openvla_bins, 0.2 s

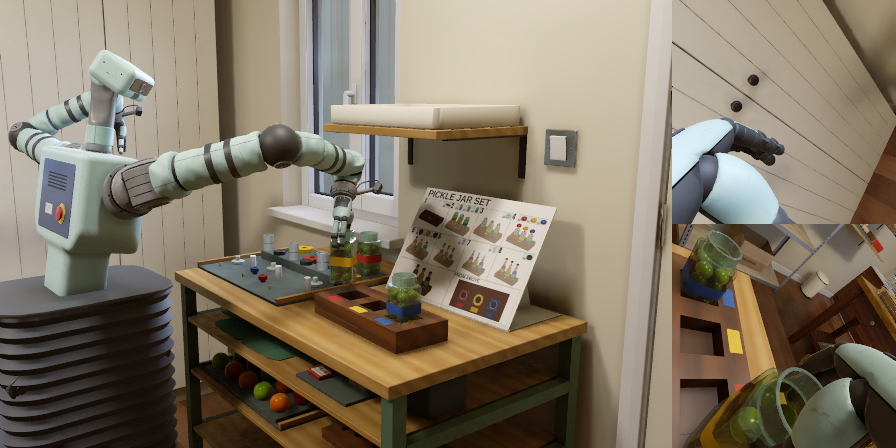R 18 48 1621, 0 98 19, -25 18 -95, 52, tips 12 7 105, 17 71 105, 3 72 105. L -684 -235 2158, 1 98 19, 26 18 -95, 81, tips 13 10 103, 18 -89 104, 3 -90 105. Base. Camera 525, -1 -98 -19

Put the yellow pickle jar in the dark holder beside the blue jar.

143 133 106 129 182 137 118 128 128 128 128 128 128 128 128 128 128 128 128 128 128 128 255 128 128 128 128 128 128 128 128 128 128 128 128
